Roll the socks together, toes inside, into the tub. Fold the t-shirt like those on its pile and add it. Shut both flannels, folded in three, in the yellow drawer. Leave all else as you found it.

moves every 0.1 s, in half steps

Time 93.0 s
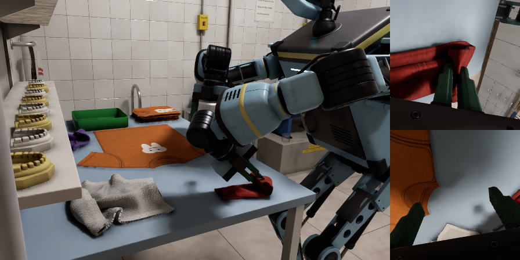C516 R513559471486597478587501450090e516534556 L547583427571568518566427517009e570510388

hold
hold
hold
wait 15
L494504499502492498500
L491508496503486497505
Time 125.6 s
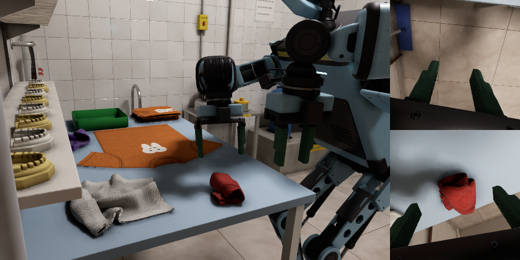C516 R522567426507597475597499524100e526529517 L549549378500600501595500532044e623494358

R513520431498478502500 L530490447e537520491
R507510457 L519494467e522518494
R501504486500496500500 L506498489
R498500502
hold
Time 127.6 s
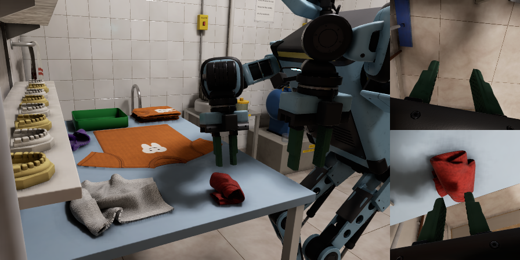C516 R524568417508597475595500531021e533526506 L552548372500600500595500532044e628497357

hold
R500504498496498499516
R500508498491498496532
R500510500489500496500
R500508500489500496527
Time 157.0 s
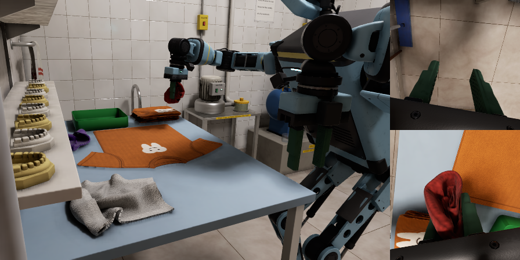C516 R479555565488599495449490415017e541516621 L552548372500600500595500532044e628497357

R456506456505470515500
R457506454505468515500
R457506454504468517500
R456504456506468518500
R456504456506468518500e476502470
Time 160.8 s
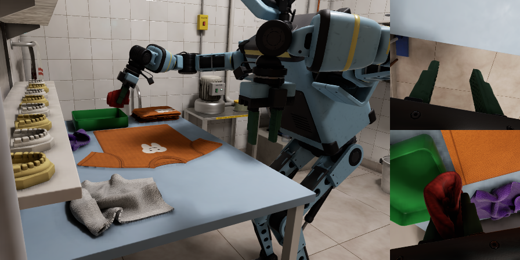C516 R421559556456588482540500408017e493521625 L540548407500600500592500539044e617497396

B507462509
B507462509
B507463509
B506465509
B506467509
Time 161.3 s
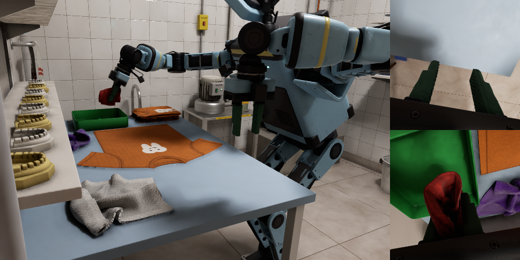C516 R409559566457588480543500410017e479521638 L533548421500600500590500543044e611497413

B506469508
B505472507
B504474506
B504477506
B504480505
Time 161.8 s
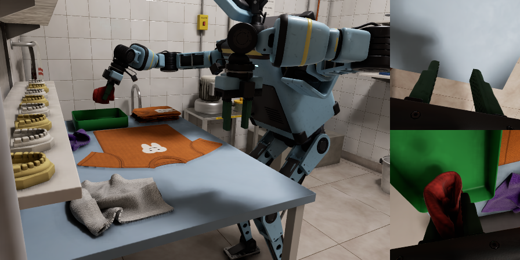C516 R401559573458588479545500411017e468521647 L528548431500600500589500545044e606497426

B503484504
B502488503
B501492503
B501495502
hold
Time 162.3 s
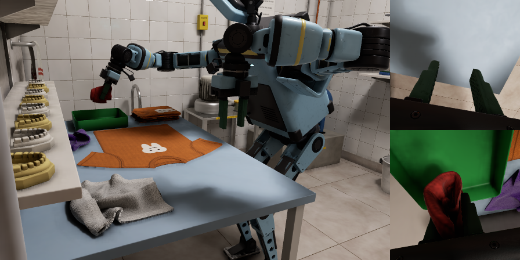C516 R398558575458588479546501411017e464521651 L527548435500600500589500546044e604497431

hold
hold
hold
hold
hold
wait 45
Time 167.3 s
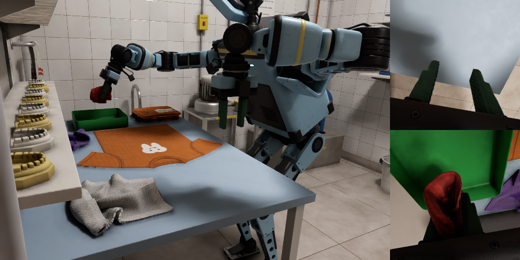C516 R398559575458588479546501411017e464521651 L527548434500600500589500546044e604497431

R499514494493496492500
R499528487487492483500
R499536485486490479500
R499534484486490481500
R501534484486492481500
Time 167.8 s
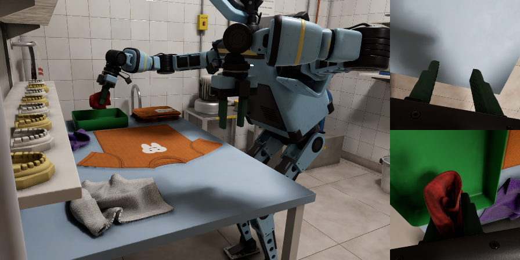C516 R398566572472591468550486415017e463525648 L527548434500600500589500546044e604497431

R499532485484492480500
R499532485484490478500
R499532485486492481500
R500532490492494488500
R499530496
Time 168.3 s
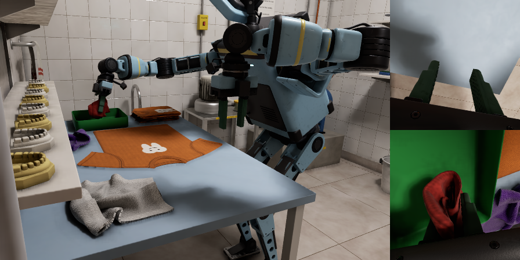C516 R397574569490589456552467421017e463529642 L527548434500600500589500546044e604497431

R498528498
R498530500
R498530498
R499528496
R500518498
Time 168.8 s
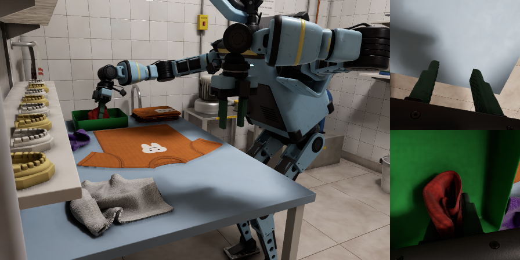C516 R397582568490589456552467421017e463533640 L527548434500600500589500546044e604497431

hold
hold
hold
hold
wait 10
R498498502503502503509
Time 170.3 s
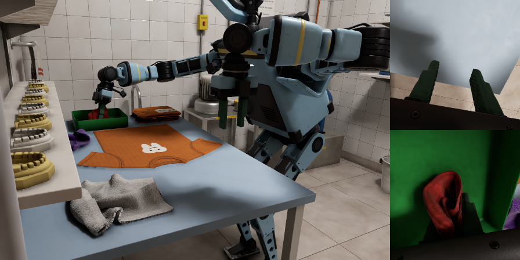C516 R397583568490590457552468421017e463533640 L527548434500600500589500546044e604497431

R497498503509504504518
R497498503511504506500
R499498504511504506512
R499498506511504504500e498486502
R499498504509504504513
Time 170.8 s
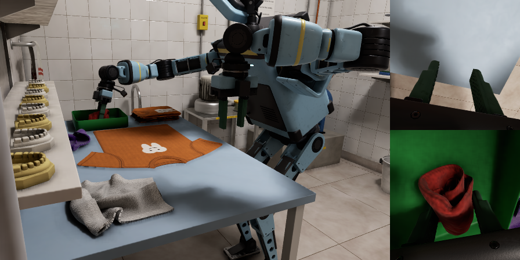C516 R396582569483593466550478416052e463531641 L527548434500600500589500546044e604497431

R497496503509504504500
R497498503511504504513
R499496504511504506500
R499494504511504506514
R497494505511504504500
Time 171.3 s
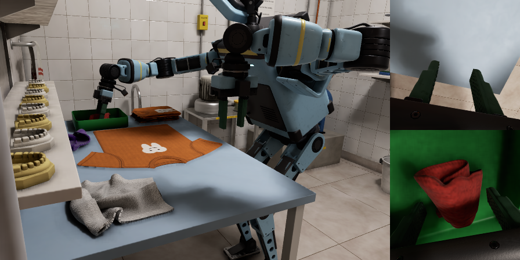C516 R396581570478594476548489413085e462529640 L527548434500600500589500546044e604497431

R499494504511502504500
R503482505510502502500
R505464503509502498505
R505456503509502498500
R507458504509502498500
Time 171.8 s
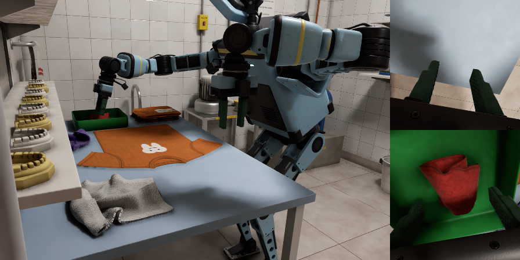C516 R397574571477596485546497411090e461525638 L527548434500600500589500546044e604497431

R507458504507502495500
R509458504507500495500
R521458507508500490500
R535458509510500484503
R540458513510500480500
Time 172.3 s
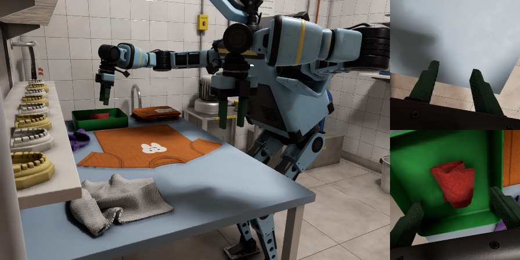C516 R403562573486599493545500411093e460520636 L527548434500600500589500546044e604497431

R542458513510500480500e497470495
R542458513510500480500
R538458514510500482500
R523474509
R508492502501500496500
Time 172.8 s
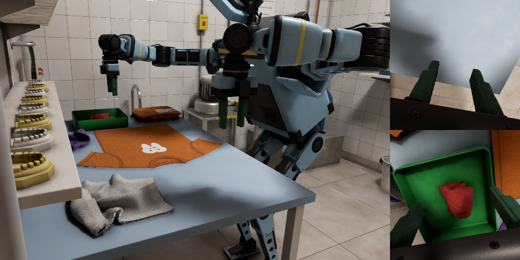C516 R411553576499600500545500411093e460514635 L527548434500600500589500546044e604497431

hold
hold
hold
R502506492500484500495 L480508508
R503512484500470500491 L457514517
R502516480500466500500 L448518522
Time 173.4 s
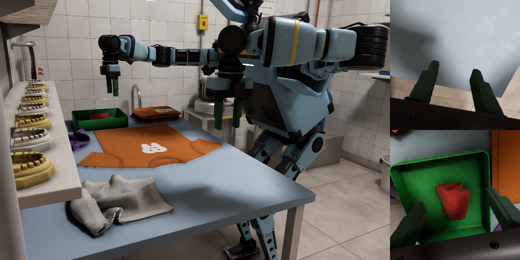C516 R412554574500600500554500416084e460514634 L523550436500600500589500546044e599496431

R503516478500466500496 L448518522
R505514478500464500500 L451518520
R506512481500464500495 L451518520
R506514481500466500500 L450518522
R504514480498466500496 L448518522
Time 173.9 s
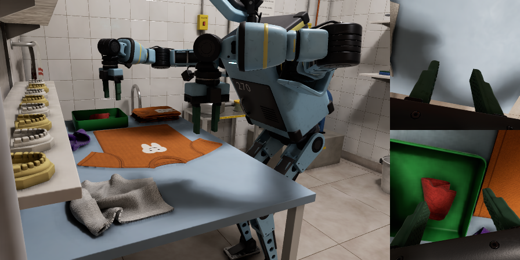C516 R413558569500600500579500438075e459516630 L509555442500600500589500546044e585495432

R504514480498466500500 L449518520e446492513
R505514478500466500496 L449516520500500500497
R505514478500466500500 L451516520500500500497
R504514480500466500495 L451518520
R504514480500464500500e501496488 L451518520
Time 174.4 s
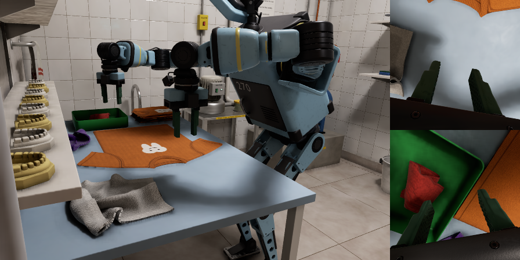C516 R414562563500600500594500467062e459517626 L495559448501600501589499546041e571495437

R504514480498464500496 L448518522
R504512480498466500500 L450518522
R504514480500466500496 L451516520
R505514478500466502500 L451516520
R505514478498466502495 L449516520
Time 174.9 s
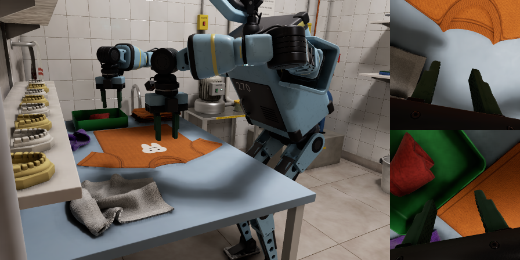C516 R415566558500600500600500499054e459518621 L482564453501600501589499546041e557498443

R504514480498466500500 L451518520498502502500
R504514480500466500496 L448518522
R504514480500466500500 L448518522
R505514478500466500496 L449518520
R505514478500466500500 L451518520
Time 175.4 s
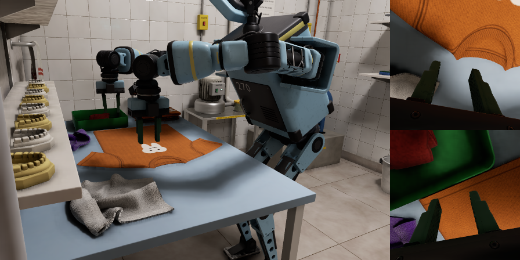C516 R416570552500600500595500531041e460519617 L468569459500600500589500545041e544502452

R504512482500468500500 L453516519
R503508488500480500500 L471510512
hold
hold
R502498500500500500500
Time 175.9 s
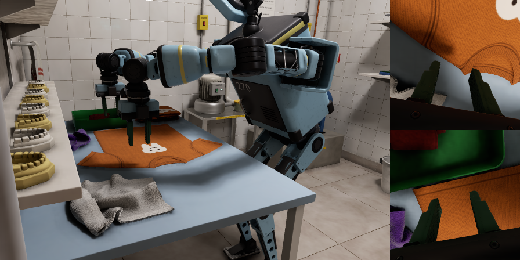C516 R417571550500600501589499545041e460520614 L462571462500600500589500545041e538505458

hold
R500500502
R500514500 L498514502
R499538496 L497538503
R499556494 L495558503
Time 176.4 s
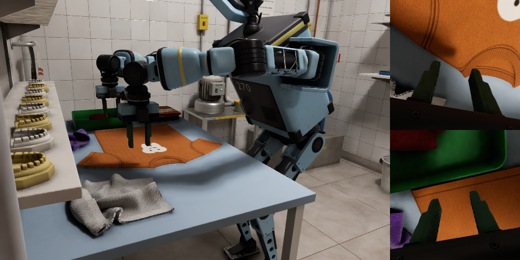C516 R417575550500600501589499545041e461522614 L461575462500600500589500545041e537506458

R499560494498500502500e503522497 L494562501
R501550496 L496552501502500500500
R500532498 L500534502
R500522498 L500520500
R500518500 L500518500
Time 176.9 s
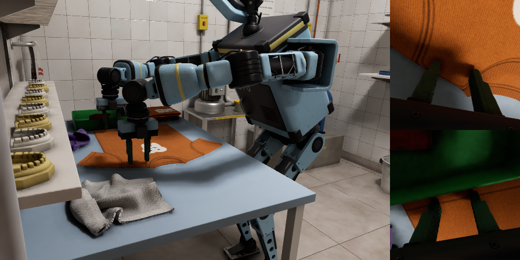C516 R417586549500600499589500546041e461526613 L461587463500600501589500545041e536513460

R500514500 L500514500
R500506500 L500508500
L500502500500500500497
hold
hold
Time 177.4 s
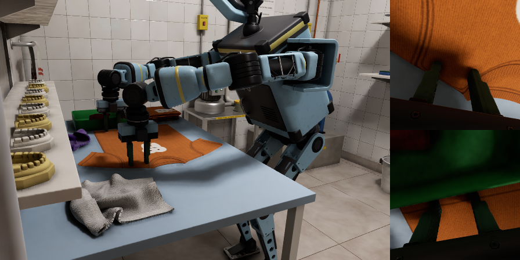C516 R417588548500600499589501546041e462527612 L461588463500600501589500545038e535514460

hold
hold
R500504500500500500497 L500502500500498500497
R500504500500500500490 L500502500500498500490
hold
L498504498500502500503
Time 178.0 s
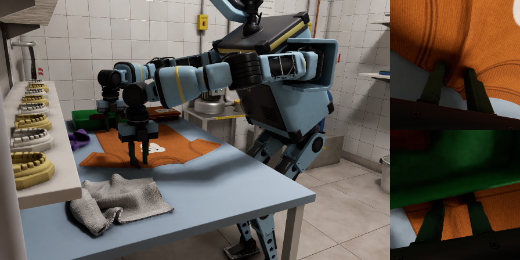C516 R417588548499600499589501546031e462527613 L461588463500600501589500546029e535514460

hold
L500502500
hold
R500504502500500498495 L500504500500498500493
hold
hold
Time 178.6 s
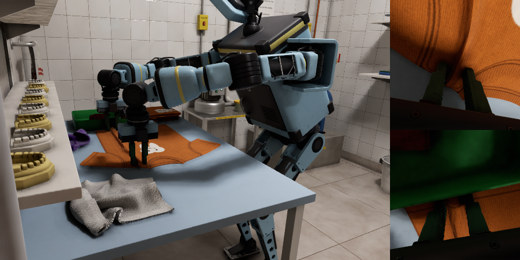C516 R417588549500600499589500546026e462527612 L461589463500600501589500546025e535514460

hold
R500504500500500500494 L500502500500502500495
hold
hold
hold
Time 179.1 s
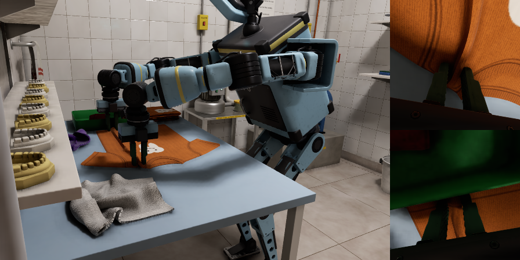C516 R417588549500600499589501546020e462527613 L461588463500600501589500545020e536514460

R500504500502500500495 L500502500500498500495
hold
hold
hold
R500504500500500498495 L498504500500502500495
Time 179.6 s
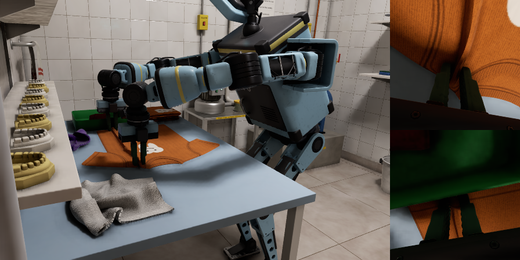C516 R417588549500600500589500546011e462527612 L461588463500600501589500546010e536514460

hold
hold
hold
R500504500500500500496 L500502500500498500497
hold
R500504500500500500503 L500504498498500500503
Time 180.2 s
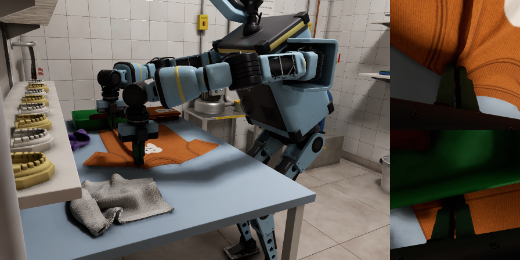C516 R417588549500600500589500546005e462527612 L461588463500600501589500546005e536514460

hold
R500504502500500500495 L500502500500500500495
hold
hold
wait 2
R498504500
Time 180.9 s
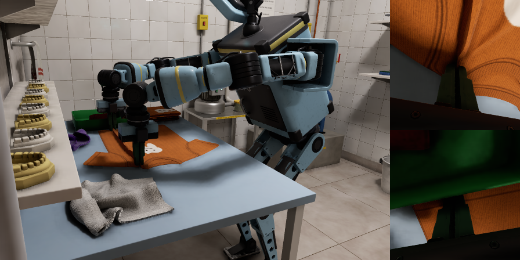C516 R417588549500600500589500546003e462527612 L461588463500600500589500546004e536514460

hold
hold
R500486498 L501484496
R503466495 L502466492e503474495
R504454493 L504454493
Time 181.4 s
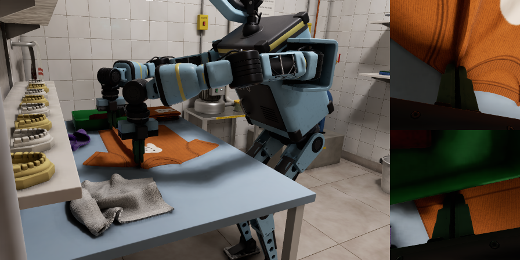C516 R417585548500600500589500546003e461526612 L461585462500600500589500546004e536512459

R506454493 L505454495
R504454493 L504456493
R503460495 L502460492
R501476496 L503474497
R500490498
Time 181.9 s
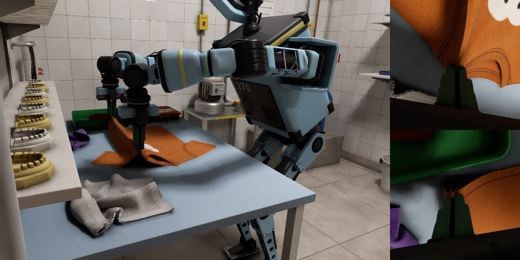C516 R418574547500600500589500546003e461521612 L462575460500600500589500546004e538506457

hold
hold
hold
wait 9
R495470493496500507500 L496470491496500507500
R491442486491500514500e494470517 L491440484493500515500
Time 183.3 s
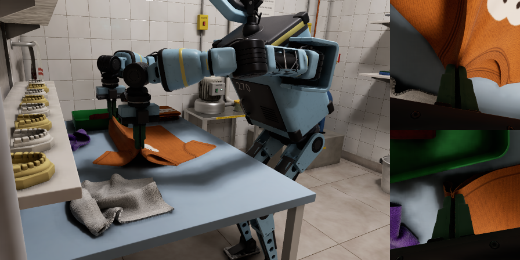C516 R418572546498600499589502546003e461521612 L461573460498600499589502545004e539505456

R490426481490500520500 L490426481490500518500
R490430481490500518500 L492430482490500518500
R488428481490500518500 L490428479490500518500
R487430483490502518500 L490430481490500518500
R490428481490500520500 L490428481490500518500
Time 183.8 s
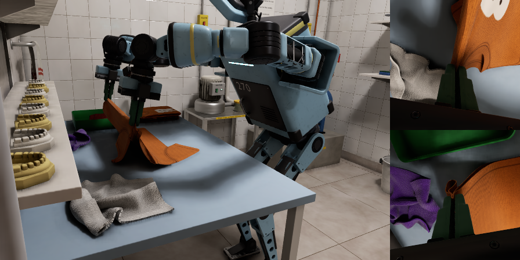C516 R415553541481598490587522544003e460512615 L459553455481598490587521544004e546494452

R489428483491500521500 L490428481490500518500
R485432484492500519500 L483432484490500520500
R479438485490500518500e502468502 L478438487490500520500e512470501
R474440488490500518500 L476438487490500518500e509470504
R474436488490500518500 L476436487490500518500e507476504
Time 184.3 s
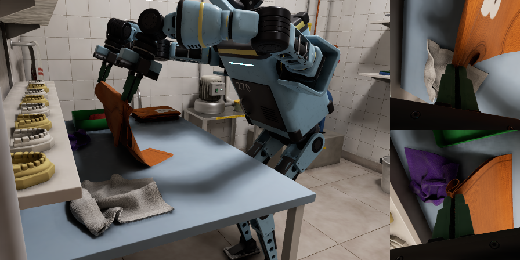C516 R410534537464591481581540542003e460504616 L454535450464591482582540541004e550486451

R474436488490500520500 L476436487492500519500e507478504
R476438487490502520500 L476436487491500521500
R476436489490502520500 L476436487490500520500
R476438489492500519500 L476436487490500518500
R476436489492500519500 L476438489490500518500
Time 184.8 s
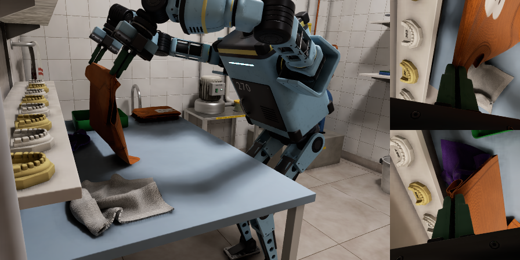C516 R404517534449582474573558537003e461498616 L447518447449582475573557537004e552481452

R476436487490500518500 L476436487490500520500
R476436489490500520500 L476436487490500520500
R474440488490500520500 L476438489490500518500
R468454485492500517500 L468454485490500516500
R465470482493500513500 L465470482493500513500
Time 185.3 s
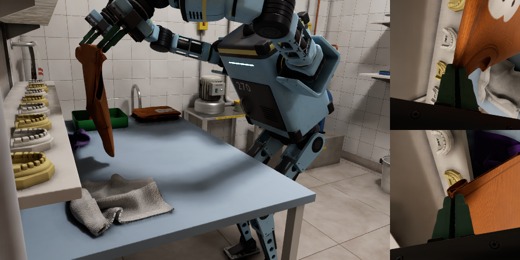C516 R397501530436570467562572532003e462493613 L440502444436569468562572531004e551477454

R476488487 L477488485496498507500
R491496496
R500498502500500502500
hold
L500500500
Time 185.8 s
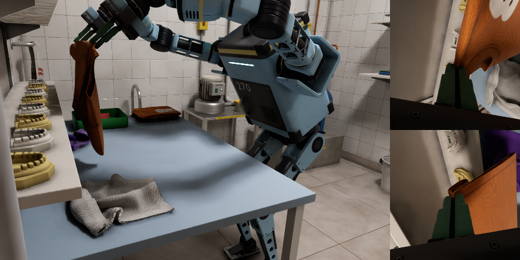C516 R394499529434567466559575530003e462493611 L437500442434567466559574531004e549478456

hold
hold
hold
hold
hold
